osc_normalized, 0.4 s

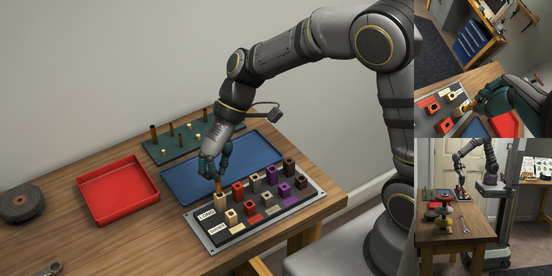R 379 191 947, 1 1 -100, -24 97 1, 6, tips 12 28 105, 20 47 106, 6 48 106. Base. Camera -251 511 1673, 67 -33 -67, -50 -86 -8

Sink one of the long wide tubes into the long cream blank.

[0.001, -0.001, -0.017, -0.008, 0.057, 0.001, 1.00, 0.011, 0.002, 0.006, 0.000, 0.000, 0.000, 0.000, 0.000, 0.000, 0.000, 0.000, 0.000]
